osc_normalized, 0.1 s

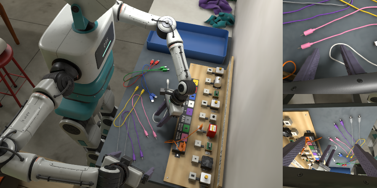R 373 -378 211, 12 56 -82, -98 21 0, 128. L 405 -64 35, -39 -16 -91, -38 92 0, 55. Base. Camera 485 -726 1124, -15 58 -80, 97 26 1

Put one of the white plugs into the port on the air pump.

[0.000, 0.000, 0.000, 0.000, 0.000, 0.000, -1.00, 0.015, 0.009, 0.110, -0.005, 0.013, -0.030, 0.14, 0.000, 0.000, 0.000]
